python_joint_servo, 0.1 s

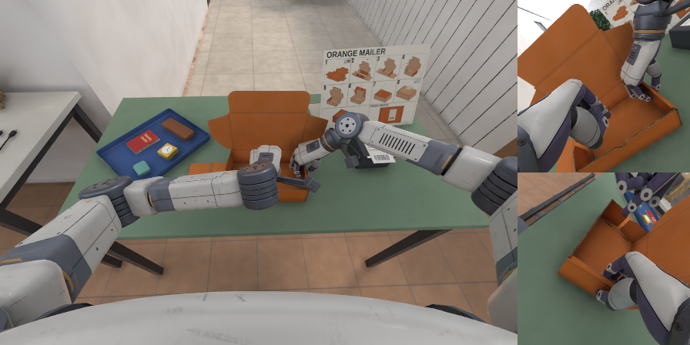R joints 64 44 -82 87 102 -57 -59, 528 -148 828, 0 -4 -100, -1 100 -4, 4, tips 15 38 124, 22 56 125, 5 57 124, -12 57 121, -27 56 109. L joints 51 18 -78 121 4 -95 78, 474 -39 917, 26 -8 -96, -96 10 -27, 0, tips 21 -44 81, 17 -48 125, 6 -44 74, -10 -41 66, -22 -39 60. Torso joints 702. Base. Head 0 55. Camera 121 1 1403, 58 0 -81, 0 -100 0
right.servo_j([1.125, 0.772, -1.439, 1.522, 1.781, -0.993, -1.022])
right.gripper.move(0.004)
right.move_thumb(0.015, 0.038, 0.124)
right.move_index(0.022, 0.056, 0.125)
right.move_middle(0.005, 0.057, 0.124)
right.move_ring(-0.012, 0.057, 0.121)
right.move_little(-0.027, 0.056, 0.109)
left.servo_j([0.893, 0.319, -1.367, 2.103, 0.070, -1.663, 1.361])
left.gripper.move(0.000)
left.move_thumb(0.021, -0.044, 0.081)
left.move_index(0.017, -0.048, 0.125)
left.move_middle(0.006, -0.044, 0.074)
left.move_ring(-0.010, -0.041, 0.066)
left.move_little(-0.022, -0.039, 0.060)
torso.move(0.702)
base.move(0.000, 0.000, 0.000)
head.move(0.003, 0.953)

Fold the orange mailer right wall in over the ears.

right.servo_j([1.119, 0.769, -1.441, 1.516, 1.779, -0.987, -1.026])
right.gripper.move(0.000)
right.move_thumb(0.016, 0.059, 0.115)
right.move_index(0.021, 0.046, 0.121)
right.move_middle(0.005, 0.052, 0.122)
right.move_ring(-0.012, 0.054, 0.120)
right.move_little(-0.027, 0.054, 0.108)
left.servo_j([0.892, 0.182, -1.445, 1.998, -0.033, -1.690, 1.392])
left.move_thumb(0.021, -0.044, 0.080)
left.move_ring(-0.010, -0.040, 0.067)
